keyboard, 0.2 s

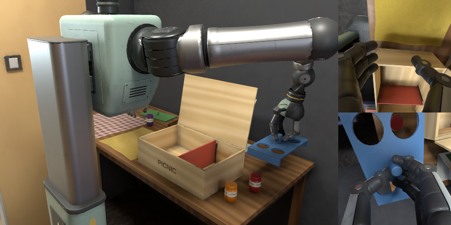R 417 416 952, -13 99 10, -61 -16 78, 7, tips 0 -11 144, 23 4 145, 0 13 147, -23 1 143. L -146 422 1262, 0 100 1, 73 0 68, 59, tips 0 39 145, 23 -37 147, 0 -38 147, -23 -38 146. Base. Camera 1437, 0 32 95, 100 0 0

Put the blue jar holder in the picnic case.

R> d1 f2 w2 x7 L> d2 f1 w2
